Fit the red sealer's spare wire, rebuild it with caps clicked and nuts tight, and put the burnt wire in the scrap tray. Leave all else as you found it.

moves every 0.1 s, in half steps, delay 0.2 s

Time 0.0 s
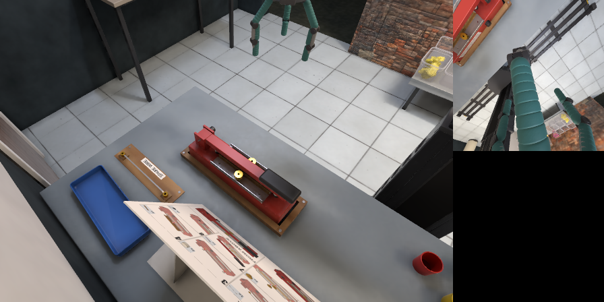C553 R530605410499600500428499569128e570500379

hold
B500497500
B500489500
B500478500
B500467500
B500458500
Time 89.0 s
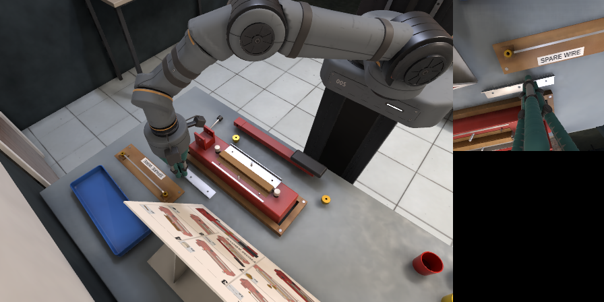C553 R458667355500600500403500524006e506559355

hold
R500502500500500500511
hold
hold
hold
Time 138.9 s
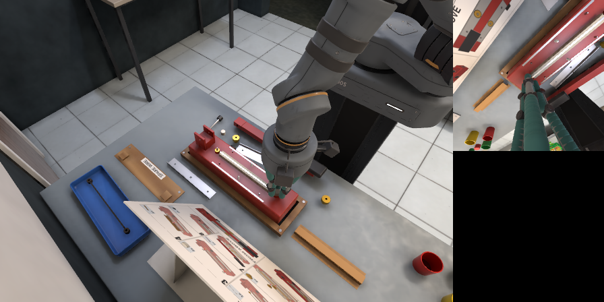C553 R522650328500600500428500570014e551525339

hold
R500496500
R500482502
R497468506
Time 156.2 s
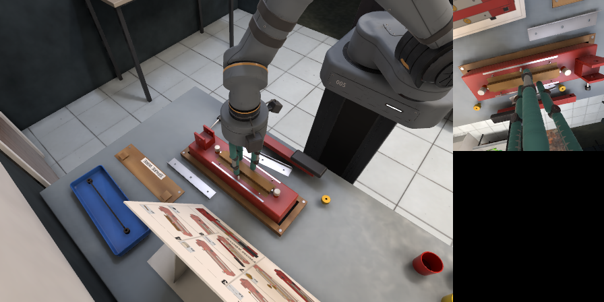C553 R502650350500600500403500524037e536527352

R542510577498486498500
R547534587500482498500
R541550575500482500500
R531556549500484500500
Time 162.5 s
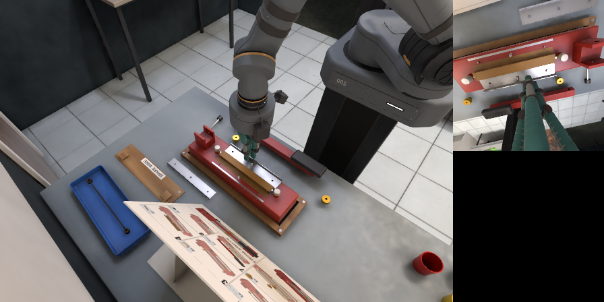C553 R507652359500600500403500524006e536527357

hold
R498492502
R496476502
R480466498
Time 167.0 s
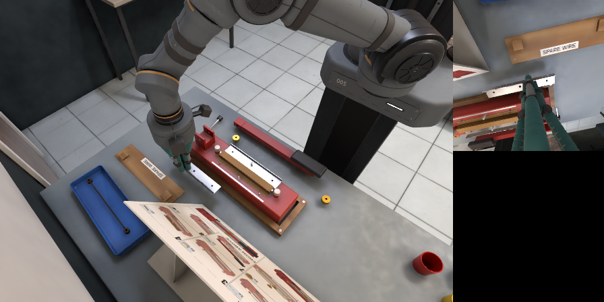C553 R466653352499600499403499523006e511540354

R602468470
R589480473
R571492479
R545506489
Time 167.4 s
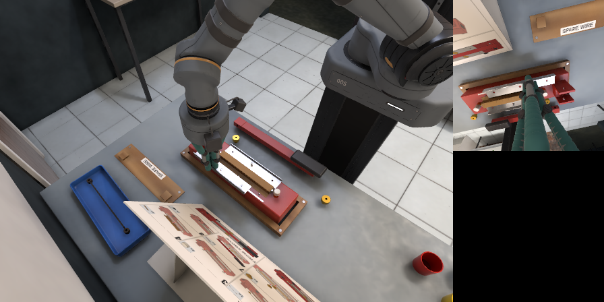C553 R484646347499600499403499523006e524531351

R523514494
R508512497
hold
hold
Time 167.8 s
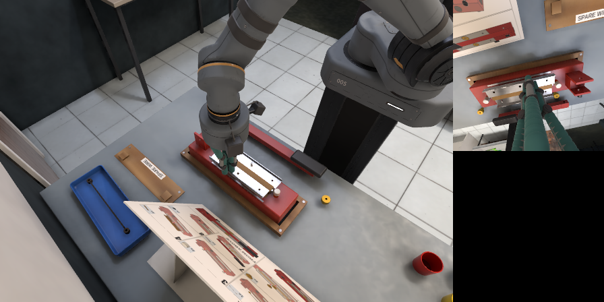C553 R492647344500600500403500523006e530528349

hold
R500500500500502500500
R500502498
R500504496500502500500
R500508498
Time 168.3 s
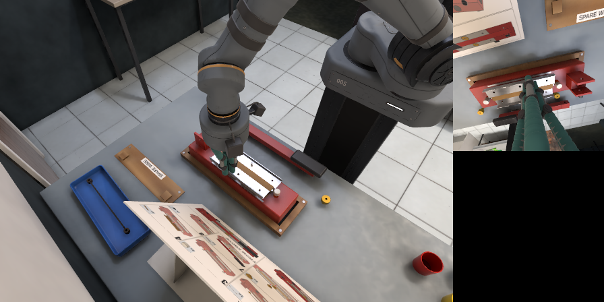C553 R492647344500600500403500524006e530529349

R500510500
R500512500
R500512500
R500510500
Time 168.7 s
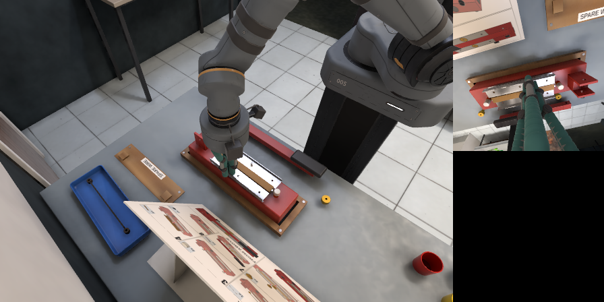C553 R492649344500600500403500525006e529530348

R500510500
R500510500
R500508500
hold
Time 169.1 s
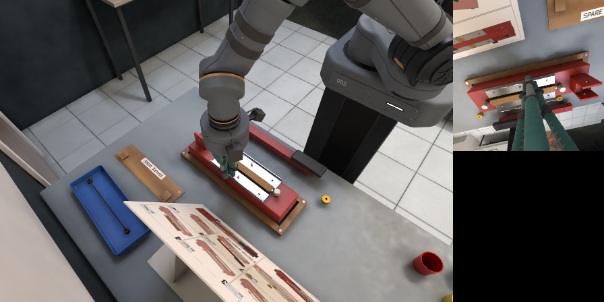C553 R492651344500600500403500525006e528531348

hold
R500500500
hold
hold
hold
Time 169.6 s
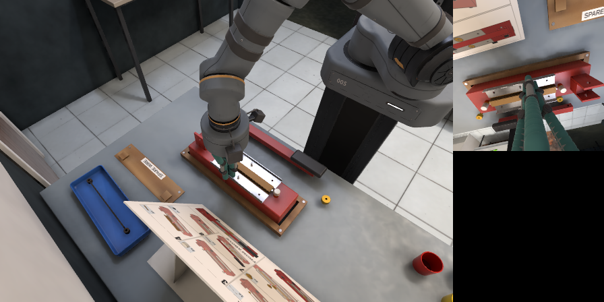C553 R492652344500600500403500525006e528532348

R500500500500500500511
hold
hold
hold
R500498500
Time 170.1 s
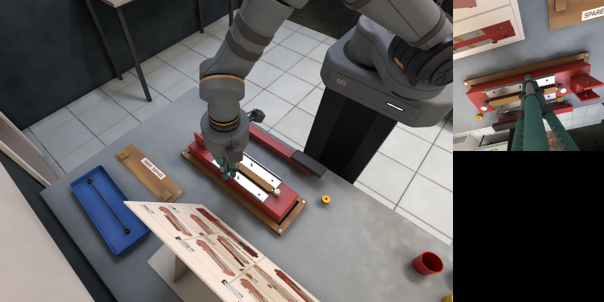C553 R492652344500600500403500525012e528532348

R502484498
R510470497
R541466490500494500500
R574472484500488500516
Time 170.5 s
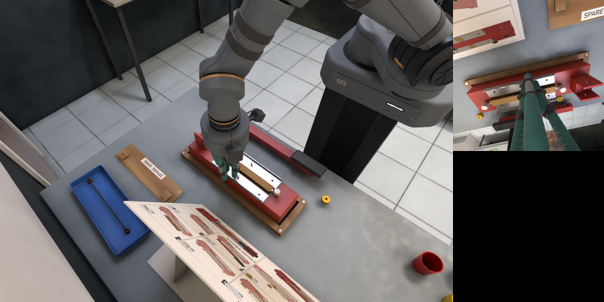C553 R492651344500600500403500525017e529531348

R601482476500482500500
R615492474500476500500
R621496472500468498500
R621498472502462498500
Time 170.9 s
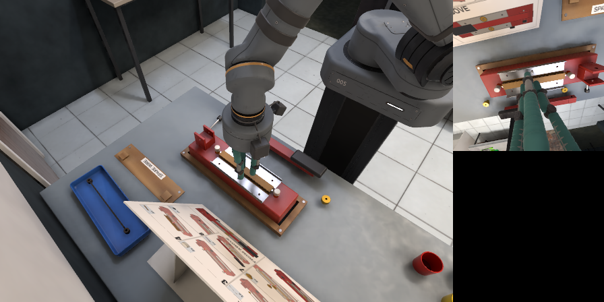C553 R506645341500600499401500517025e541523347

R621504474502460498500
R619510474500460498500
R609520475500462498500
R595530480500466498500
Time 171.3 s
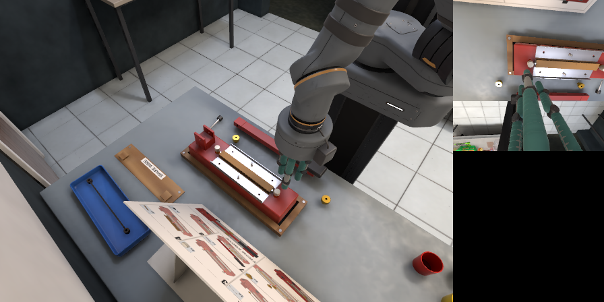C553 R532645334499600500400499490033e558518343

R572544483500472498500
R549550489500478498500
R527544495500486498500
R510530497500492500500
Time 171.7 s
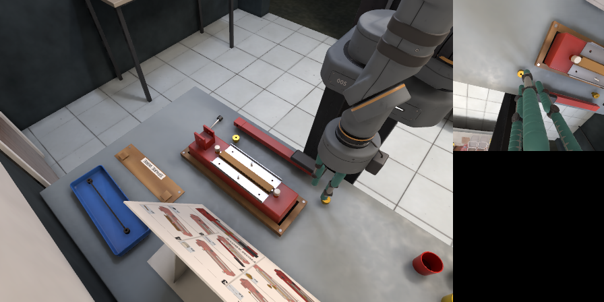C553 R553651330500600500406500466033e566520337

R502514500
R500504500
R500500500500500500500
hold
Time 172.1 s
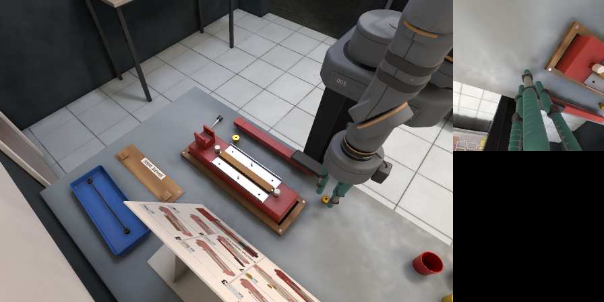C553 R556658329500600500409500459033e563526333

Re541508532
hold
hold
R498502500
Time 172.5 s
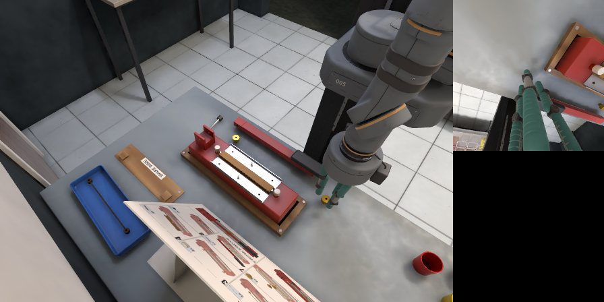C553 R556659328500600500409500458033e567527335

R498510498
R504514502e498514500
R504520502
R500522502
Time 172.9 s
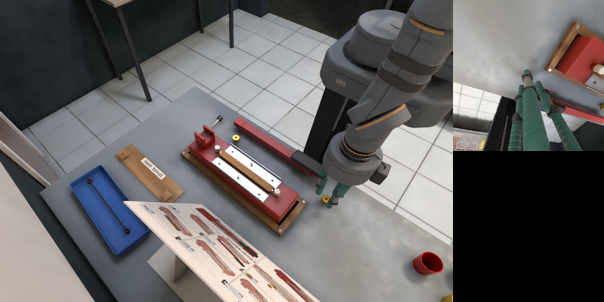C553 R557660329500600500409500459033e568528336

R498518500
R498512500
R500506500
R502504500500500500479
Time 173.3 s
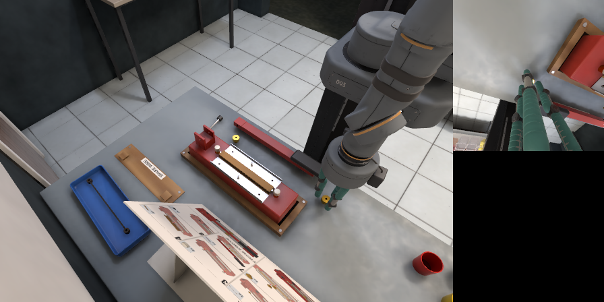C553 R557664329500600500409500459033e567532335

R500502500
hold
hold
hold
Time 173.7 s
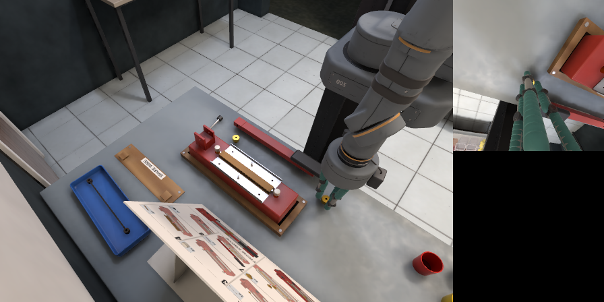C553 R557664329500600500409500459023e566533335

hold
hold
hold
R500498500
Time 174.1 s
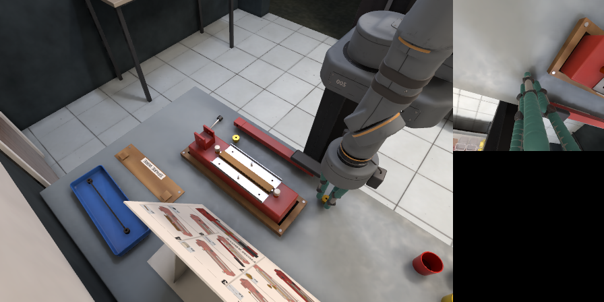C553 R557664329500600500409500459021e566532335

R500484500
R496468502500498500500e520476518
R479454506500494500500
R459446510500488500500
